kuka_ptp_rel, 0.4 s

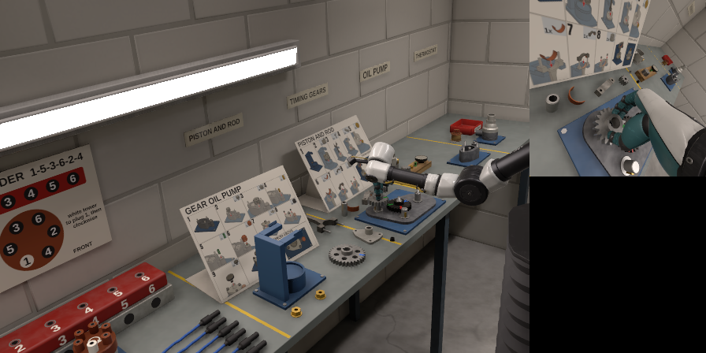R joints 42 12 56 -27 -86 73, 577 -442 906, 1 -1 -100, 17 -99 1, 29, tips 14 24 125, 23 68 125, 7 67 125, -11 43 56, -22 42 51. Torso joints 390. Base. Camera 214 1222 1695, 41 -83 -38, -91 -41 -9

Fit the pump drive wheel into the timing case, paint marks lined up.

PTP_REL {A1 -0.47, A2 -0.24, A3 -2.19, A4 -0.27, A5 2.24, A6 1.40}
GRIP(13.5)
